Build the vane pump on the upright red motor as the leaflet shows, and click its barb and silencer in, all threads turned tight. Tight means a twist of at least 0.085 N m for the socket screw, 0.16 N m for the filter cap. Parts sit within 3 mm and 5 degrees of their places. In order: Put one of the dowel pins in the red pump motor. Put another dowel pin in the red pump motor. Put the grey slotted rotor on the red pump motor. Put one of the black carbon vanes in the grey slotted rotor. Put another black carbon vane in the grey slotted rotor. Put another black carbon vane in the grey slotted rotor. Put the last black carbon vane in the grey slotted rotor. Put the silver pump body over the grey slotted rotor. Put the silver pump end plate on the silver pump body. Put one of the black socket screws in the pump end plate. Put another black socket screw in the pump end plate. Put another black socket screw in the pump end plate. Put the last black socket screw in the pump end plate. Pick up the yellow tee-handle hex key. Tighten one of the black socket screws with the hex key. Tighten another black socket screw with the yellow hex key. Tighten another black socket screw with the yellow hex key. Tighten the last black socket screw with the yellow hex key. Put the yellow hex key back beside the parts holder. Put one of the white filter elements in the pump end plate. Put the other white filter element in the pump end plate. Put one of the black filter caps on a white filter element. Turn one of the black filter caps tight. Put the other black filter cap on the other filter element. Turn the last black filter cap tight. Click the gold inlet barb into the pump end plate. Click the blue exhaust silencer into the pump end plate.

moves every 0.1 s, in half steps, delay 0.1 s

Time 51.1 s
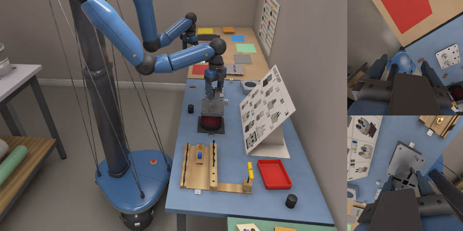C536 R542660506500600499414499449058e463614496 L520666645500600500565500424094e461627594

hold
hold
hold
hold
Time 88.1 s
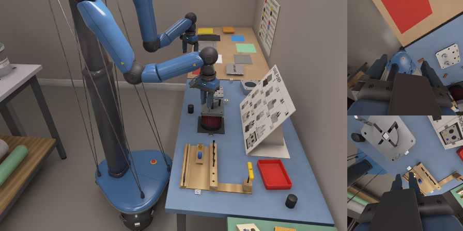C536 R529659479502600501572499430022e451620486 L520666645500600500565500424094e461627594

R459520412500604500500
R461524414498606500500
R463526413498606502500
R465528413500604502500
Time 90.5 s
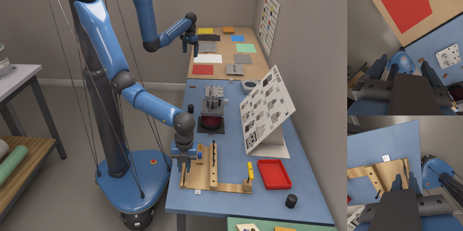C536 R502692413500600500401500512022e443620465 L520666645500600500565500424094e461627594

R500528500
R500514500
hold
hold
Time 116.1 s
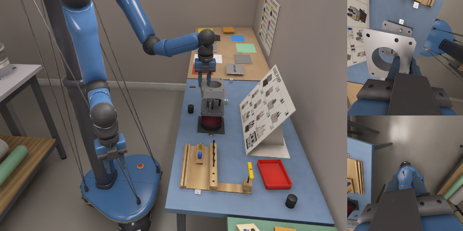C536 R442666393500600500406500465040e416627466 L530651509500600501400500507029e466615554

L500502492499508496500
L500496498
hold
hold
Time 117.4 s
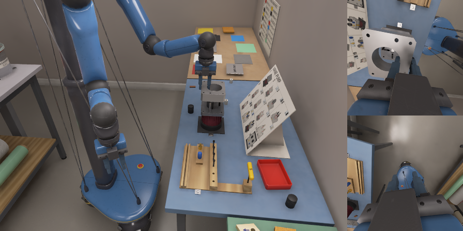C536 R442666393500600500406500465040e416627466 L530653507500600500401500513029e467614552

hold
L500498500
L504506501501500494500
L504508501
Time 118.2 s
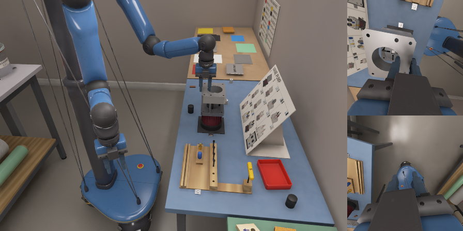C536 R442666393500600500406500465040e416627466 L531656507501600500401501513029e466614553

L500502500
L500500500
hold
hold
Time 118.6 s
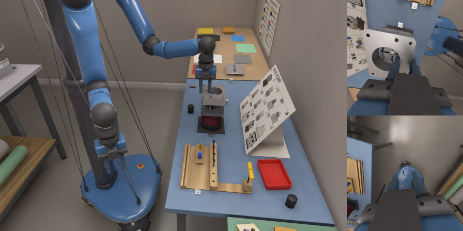C536 R442666393500600500406500465040e416627466 L531658508501600501401501513029e466615553

hold
L500502500
L498512500
L498518500
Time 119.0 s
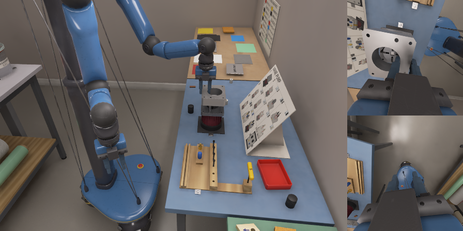C536 R442666393500600500406500465040e416627466 L531660508501600500401501513029e466615553

L500518500
L500516500
L498514500
L498508500
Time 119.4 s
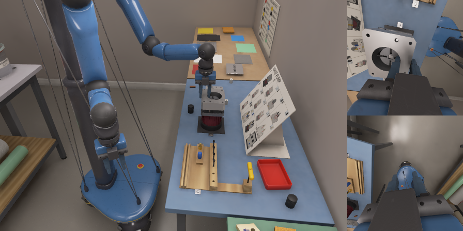C536 R442666393500600500406500465040e416627466 L531666508501600500401501513029e465615554

L498502500
hold
hold
L500498500500498500513
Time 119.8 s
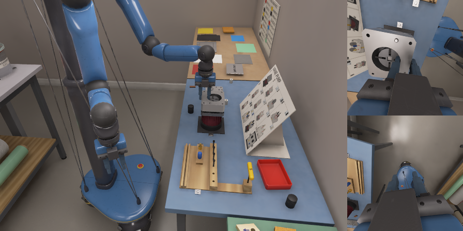C536 R442666393500600500406500465040e416627466 L531667508501600500401501513029e465615554

hold
L498498500500500498500
hold
hold
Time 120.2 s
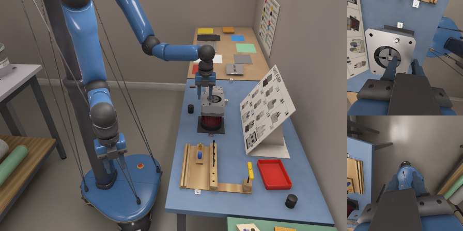C536 R442666393500600500406500465040e416627466 L531667507501600500401501512042e465615554

hold
hold
hold
L500500500
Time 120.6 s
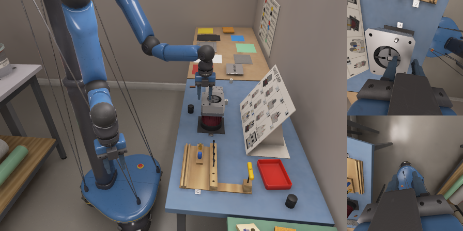C536 R442666393500600500406500465040e416627466 L531667508502600500401501512042e465615554

L500498500
L501486504500498500500
L502476510500496500540
L508476531500490500540
L515480556500480500540
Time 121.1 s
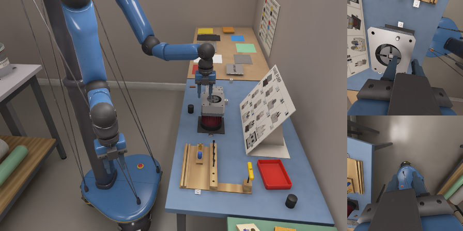C536 R442666393500600500406500465040e416627466 L531665508502600500401502511042e465615554

L521488579500468500540
L526496595500458502530
L528504601500452502500
L526512603500446500500
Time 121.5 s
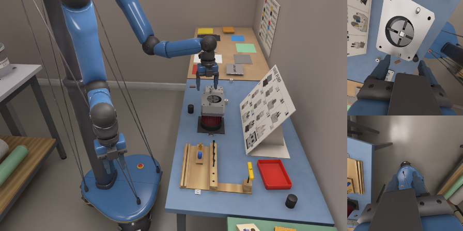C536 R442666393500600500406500465040e416627466 L535662525501600500401501487084e465617561

L526518601500442500500
L525522597500440500500
L524528595500438500500
L522532595500438500500
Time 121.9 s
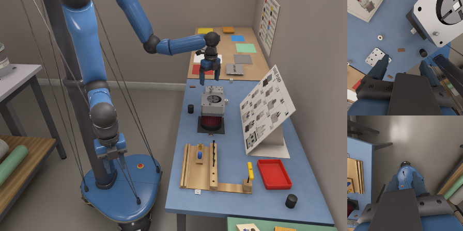C536 R442666393500600500406500465040e416627466 L541666547501600500416501446086e465619569

L522538595502440500500
L522544592502442500500
L521548588500444500500
L519554586500448500500
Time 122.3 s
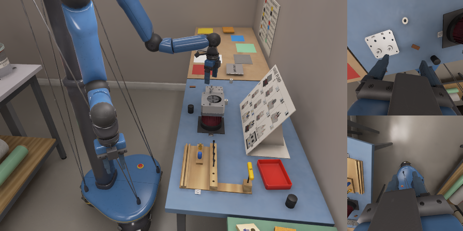C536 R442666393500600500406500465040e416627466 L546674569500600500450500413086e467619576

L515558577500458500500
L512558565500466500500
L509548545500476500500
L503532526502486498500
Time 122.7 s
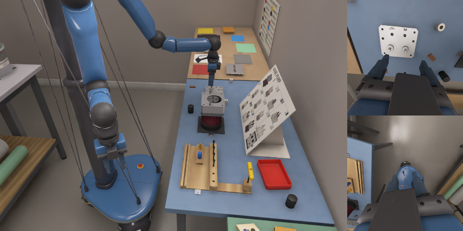C536 R442666393500600500406500465040e416627466 L550687586499600500482499402086e471616582

L500516510
L498506502
L500500500500500500500
hold
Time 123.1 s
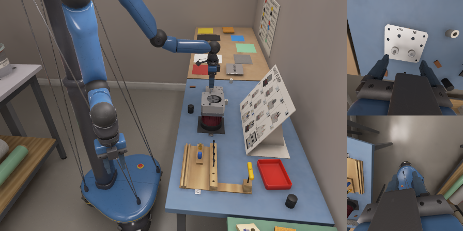C536 R442666393500600500406500465040e416627466 L550692589500600500489500401086e473616583

hold
hold
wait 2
L500500498
hold
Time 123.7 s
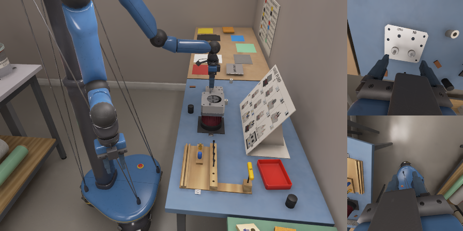C536 R442666393500600500406500465040e416627466 L551692589500600500489500401086e473615584

hold
hold
L503510504
L505522507
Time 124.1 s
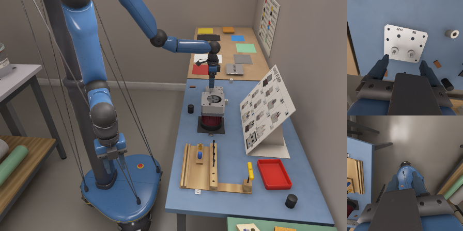C536 R442666393500600500406500465040e416627466 L551692589500600500489500401086e473615583

L505534507500502500500
L505542505
L503538504
L502528502
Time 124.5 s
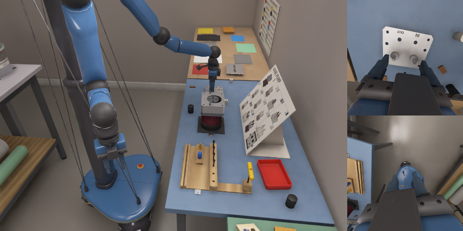C536 R442666393500600500406500465040e416627466 L552701591500600500488500401086e477613584

L500514500
hold
hold
L498500500500500500460
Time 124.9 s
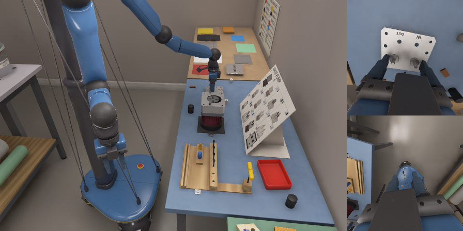C536 R442666393500600500406500465040e416627466 L552703591500600500488500401086e480611585

L498500500500500500460
L500500500500500500460
hold
L500500500500500500460
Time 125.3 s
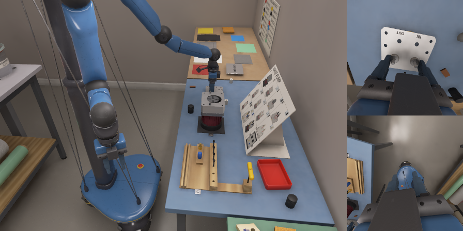C536 R442666393500600500406500465040e416627466 L552703591500600500488500401069e479611585

L500500500500500500490
L500500500500500500490
L500500500500500500490
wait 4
L500484498500502500500
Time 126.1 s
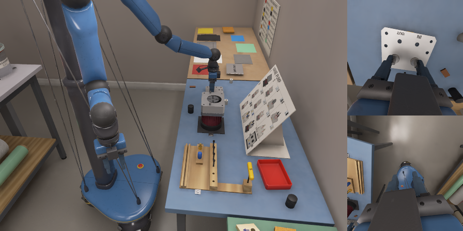C536 R442666393500600500406500465040e416627466 L552703591500600500488500401066e480611585

L497466496500506500500
L498452488500524500500
L496446478500540500500
L495444473500548498500
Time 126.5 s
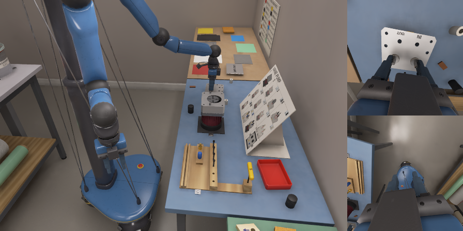C536 R442666394500600500406500465040e416627466 L551696589499600500475500403066e476614584

L492446469500552498500
L493450465500552500500
L495452462500552500500
L495452462500552500500
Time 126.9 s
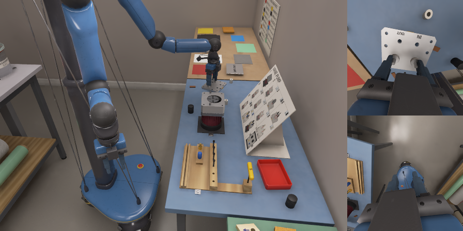C536 R442666393500600500406500465040e416627466 L550685582500600500439500421066e471617581

L492452461500552500500
L494454458500552500500
L494456456500552500500
L493456454500552500500
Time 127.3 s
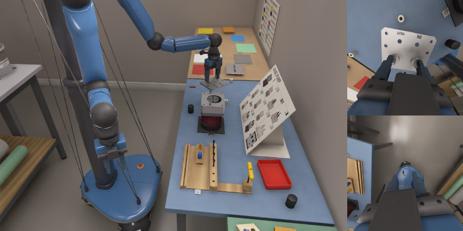C536 R442666393500600500406500465040e416627466 L549675572500600501412500452066e469618578

L495458454498550500500
L495460454498550500500
L495462452500552500500
L494466448500552500500
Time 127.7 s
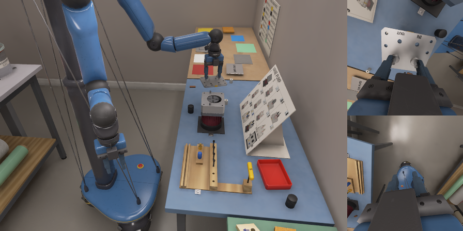C536 R442666393500600500406500465040e416627466 L547666562500600500400500490066e469617574

L496466448500552500500
L496468448498552500500
L496470446498552498500
L495472444500552498500
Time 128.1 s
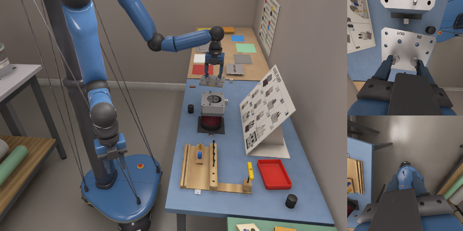C536 R442666393500600500406500465040e416627466 L547660550500600500405499531066e471616570

L495474444500552500500
L495478444498550500500
L497480443498550500500
L499482441500552500500
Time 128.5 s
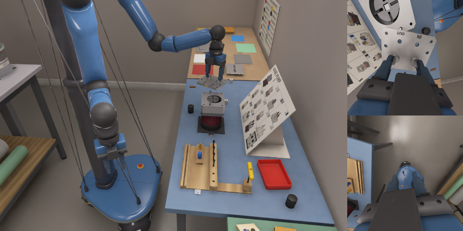C536 R442666393500600500406500465040e416627466 L546655538500600500425500566066e472614565

L497484442500552500500
L497486442498552500500
L498490439498552500500
L500494439500552500500
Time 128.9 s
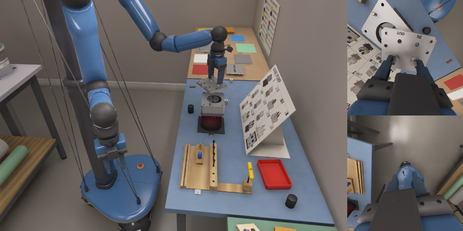C536 R442666393500600500406500465040e416627466 L545652524500600500457500590066e475612559

L499498441500552500500
L499502441498550500500
L499506443498548500500
L498510460500538500500
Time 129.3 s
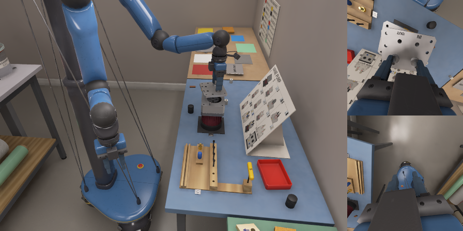C536 R442666393500600500406500465040e416627466 L546653511500600500496500600066e477607552

L499510476500526500500
L500506490500512500500
L500500498
hold
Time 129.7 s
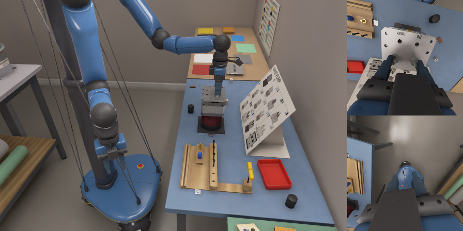C536 R442666393500600500406500465040e416627466 L546656506500600500513500599066e478605548

L498496500
hold
hold
L498506500498502500500
L498514500
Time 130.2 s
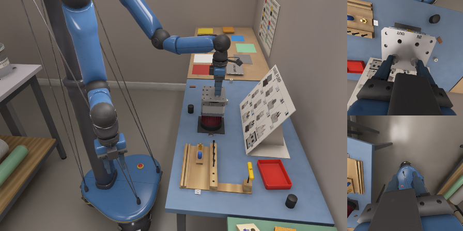C536 R442666393500600500406500465040e416627466 L546656506500600500513500599066e478605548

L498514500
L500508500
L500508500
L498506500
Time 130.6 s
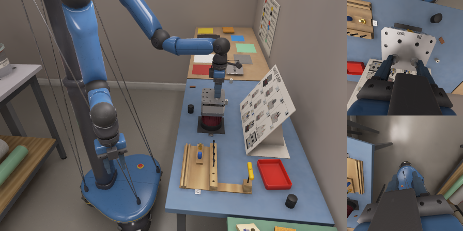C536 R442666393500600500406500465040e416627466 L546659506500600499513500599066e478606549

L498502500
hold
hold
L498500500
L498506500
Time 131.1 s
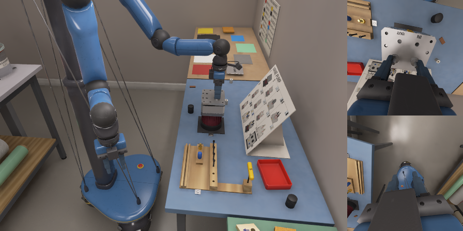C536 R442666393500600500406500465040e416627466 L546660506500600499513501599066e478606549

L498506500
L498504500
hold
hold
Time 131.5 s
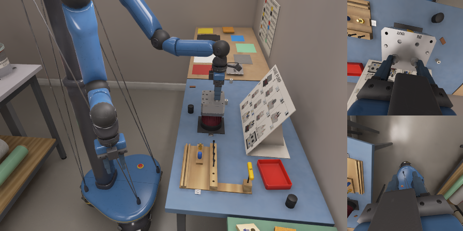C536 R442666393500600500406500465040e416627466 L546662506500600500513500599066e478606549

L498500500500500500511
hold
L498500500498500500500
hold
L500500500
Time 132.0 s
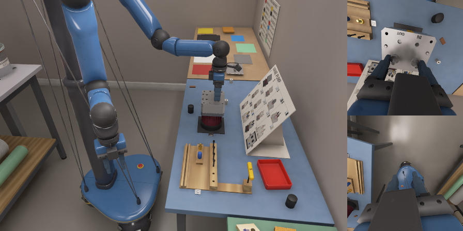C536 R442666393500600500406500465040e416627466 L545662506500600500514500599077e478606549

hold
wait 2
R516502511500496500497 L500480500
R537506525500492500496 L498462502
R559512540500486500500 L496462509500496500500
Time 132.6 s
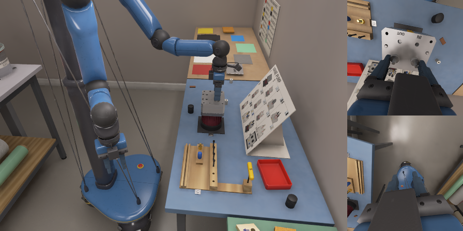C536 R444666394500600500407500464040e416627467 L545661506500600499514501599077e478606549

R573516551500482500497 L490474520500490500500
R582516557500476500500 L478486545500476500500
R587514561500472498497 L464494568500462500500
R587514561502468498500 L455500584500448502500
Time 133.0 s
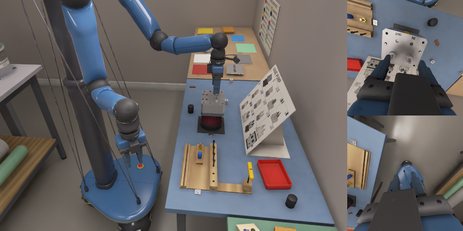C536 R459669405499600500413499452033e416627470 L543654511501600499504501600077e475609552

R587514561502466498497 L451502593500438502500
R589514558500464498500 L449506595500430500500
R589514558500464500497 L451508595502422500500
R589512558502462500500 L453508595500416500500
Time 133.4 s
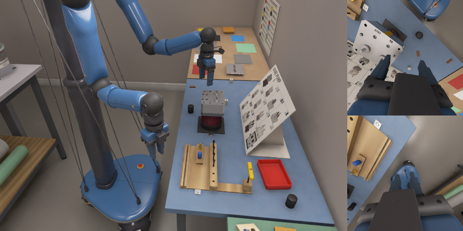C536 R479673418500600499428499431027e418627469 L532655531501600499459501591077e463619564

R591512558502462498500 L453510595497412496500
R591512558502462498500 L453510597498410498500
R589512558500464500500 L453510597498406500500
R589510558500464500500 L453510597500402500500
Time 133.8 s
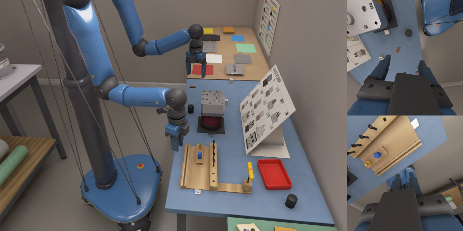C536 R499676431500600500450500413024e427626466 L522657552503600498411504546077e448625574

R591510558502466498500 L453510597500400500500
R591510558502468498500 L453510597498400502500
R588512556500472498500 L453510597499398504500
R586512555500476498500 L453510597499398504500
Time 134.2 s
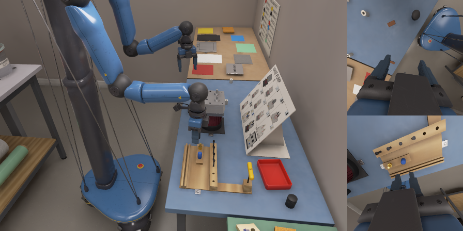C536 R518678444499600500475500403024e442622465 L511659574504600499404503471077e434627580

R577512550502480500500 L455510596501400504500
R558512536502486500500 L455510596501400504500
R535510522500492498500 L456510598499402504500
R516506511500496498500 L456508598500406502500
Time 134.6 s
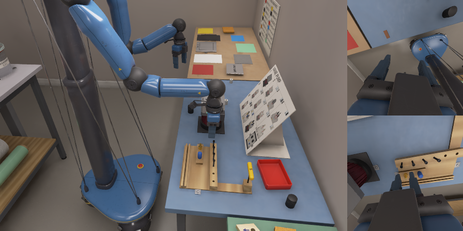C536 R535682455499600500490500401024e456616467 L501661595501600500453501412077e426627580

L456508598502410502500
L456508598500414502500
L458510598500418502500
L460510599502424502500
